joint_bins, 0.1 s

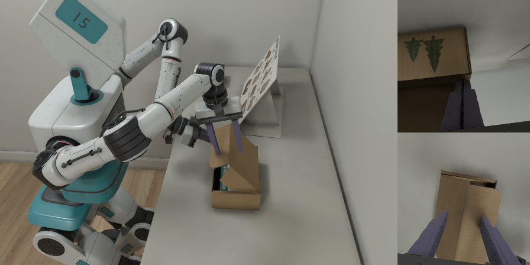R joints 125 16 -103 80 -66 87 -32, 512 -52 187, 21 2 -98, -98 -5 -21, 59. L joints 129 11 -130 134 -138 83 139, 504 87 96, 91 5 -41, -6 100 -1, 2. Torso joints 210. Base. Camera 548 -935 893, -11 80 -59, 99 12 -3

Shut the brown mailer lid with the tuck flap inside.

126 128 127 127 127 126 128 98 128 128 128 128 129 128 128 0 128 128 128 128
